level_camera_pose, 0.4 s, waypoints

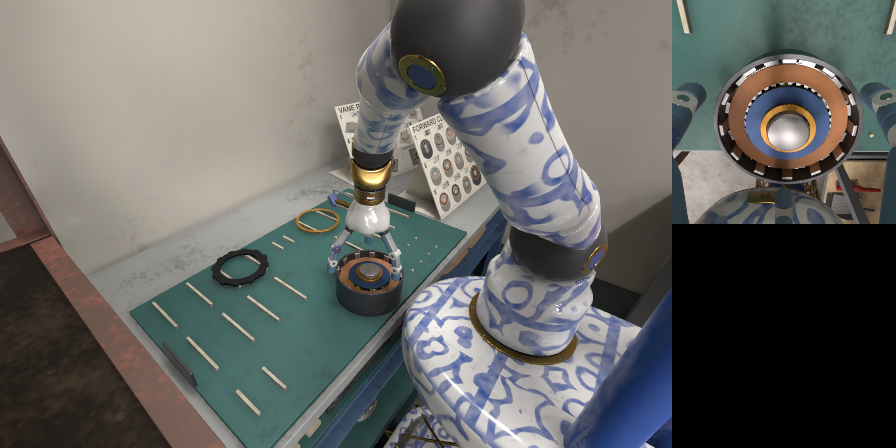R 59 457 565, -1 100 1, 94 1 34, 135, tips 0 -77 147, 66 37 148, -65 37 147. Base. Camera 562, 0 54 84, 100 1 0
R515614391499600501594501534135t500500500i500500500m500500500 B500500500

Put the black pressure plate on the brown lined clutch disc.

R478617401499600501594501534142t500496499i504503499m497503500
